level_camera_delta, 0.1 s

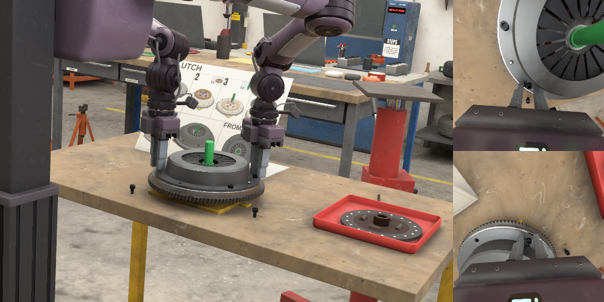R 114 426 1518, 0 100 0, 55 0 -84, 20. L -128 427 1518, 0 100 0, 55 0 -84, 20. Base. Camera 1296, 2 24 97, 100 -9 0

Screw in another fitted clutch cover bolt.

R500500501500488500480 L500500499500489500480 B500500500
